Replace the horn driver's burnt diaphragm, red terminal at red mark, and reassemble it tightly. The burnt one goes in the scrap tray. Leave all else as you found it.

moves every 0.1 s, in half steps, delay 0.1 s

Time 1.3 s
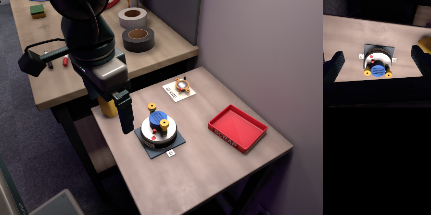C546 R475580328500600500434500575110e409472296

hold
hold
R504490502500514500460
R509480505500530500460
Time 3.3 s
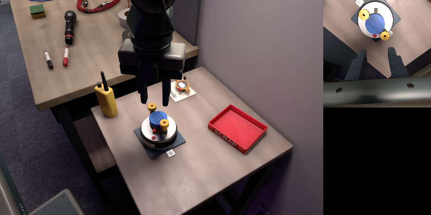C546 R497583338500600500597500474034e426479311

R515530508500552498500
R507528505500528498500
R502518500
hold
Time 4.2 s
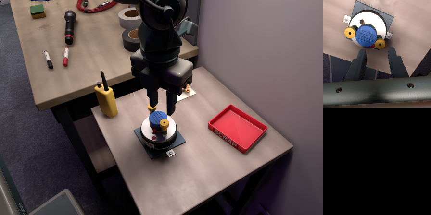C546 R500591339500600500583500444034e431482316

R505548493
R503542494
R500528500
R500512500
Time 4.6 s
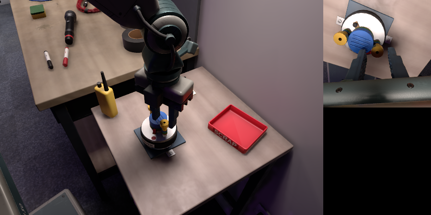C546 R501600338500600500583500444034e436485319

R500504500
R500500500
hold
R500498500500494500466
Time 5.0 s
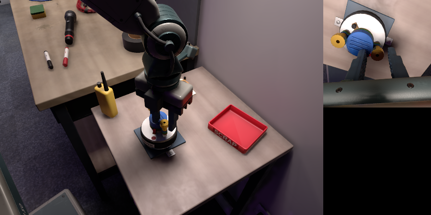C546 R501602338500600500583500444034e436486320

R500498500500456500500
R500500500500414500500
R500500500500392500500
R500500500500388500500e516498466
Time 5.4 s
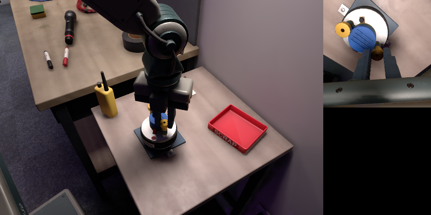C546 R501602338500600500598500483020e437486318

R500500500502388500500
R500500500502388500500
R500500500500388500500
R500500500500388500500
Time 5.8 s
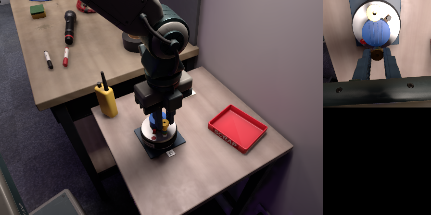C546 R501602338500600500580500561019e440485311

R500500500500388500500
R500500500500388500500
R500500500500388500500
R500500500500388500500
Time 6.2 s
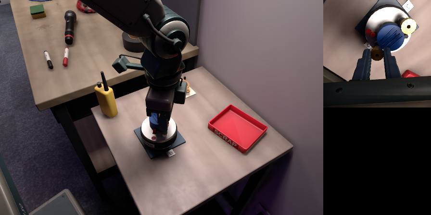C546 R501602338500600500510500600019e443485306

R500500500500388500500
R500500500500388500500e516504468
R500498500500390500500
R500498500502390500500
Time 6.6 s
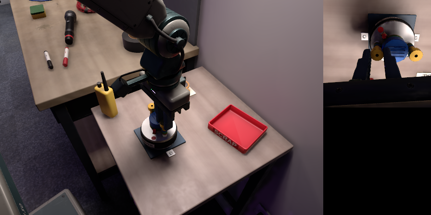C546 R501602338500600500433500575019e446486300

R500498500502388500500
R500498500500388500500
R500498500500388500500
R500498500500388500500
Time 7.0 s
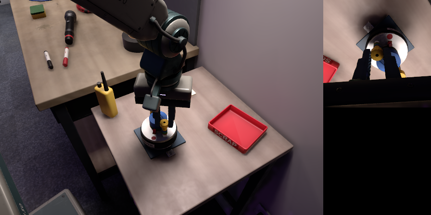C546 R501602338500600500400500502019e449487294

R500498500500388500500e521514462
R500498500500388500500
R500498500500388500500
R500498500500390500500
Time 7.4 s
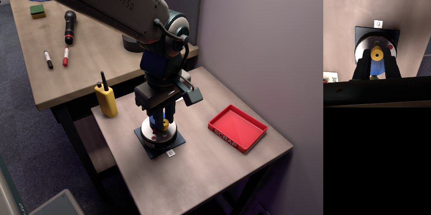C546 R501602338500600500430500428019e453490287

R500498500502390500500
R500498500500396500500
R500498500500434500500
R500498500500476500500
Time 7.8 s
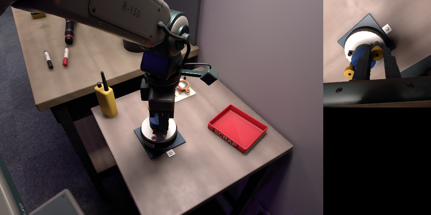C546 R501602338500600500499500400019e457494280

R500498500500496500500
hold
R500498500500508500510
R500498500500546500500
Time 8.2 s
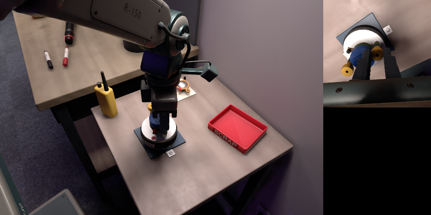C546 R501602338500600500503500400019e458495279

R500498500500586500500
R500500500500608500500e480482530
R500500500500612500500
R500500500500612500500
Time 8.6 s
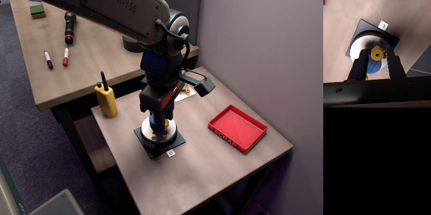C546 R501602338500600500444500417029e455492284

R500500502500612500500
R500500500500612500500
R500500500500610500500
R498500500500610500500
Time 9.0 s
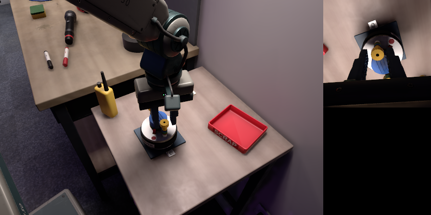C546 R501602338500600500401500485029e450489291

R498500500500612500500
R500500500500612502500e489494525
R500500500500612502500
R500502500500612500500
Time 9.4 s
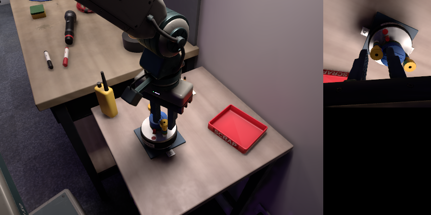C546 R501602338500600500421500562029e447487298

R500500502500610500500
R500500500500610500500
R500500498500612500500
R500500500500612500500
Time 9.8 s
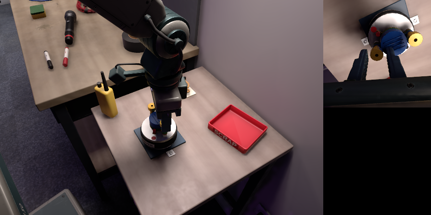C546 R501602338500600500492500600029e444486304

R500500500500612500500
R500500500500612502500e491500521
R500500500500612502500
R500500500500612500500
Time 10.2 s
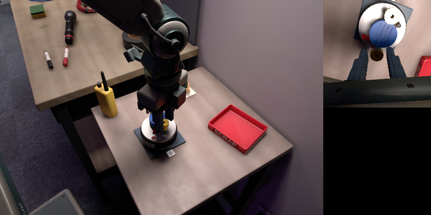C546 R501602338500600500568500574029e441485309

R500500502500610500500
R500500500500610500500
R500500500500612500500
R498500500500612500500
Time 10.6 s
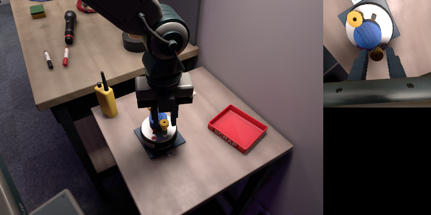C546 R501602338500600500600500501029e439485315

R500500500500604500500e491502521
R500500500500566500500
hold
hold
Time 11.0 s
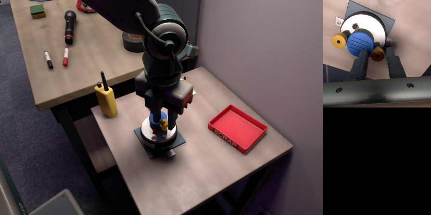C546 R501602338500600500583500444029e437486319

hold
R500500500500454500471
R500500500500410500500
R498500500500390502500
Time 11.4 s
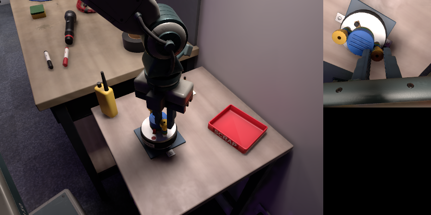C546 R501602338501600500593500464020e437485318

R500500500500388500500
R500500500500388500500
R500500500500388500500
R500500500500388500500
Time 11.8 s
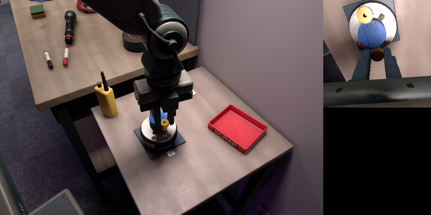C546 R501602338500600500590500543020e439485313

R500500500500388500500e514502467
R502500500500388500500
R502500500500388500500
R502498500500388500500
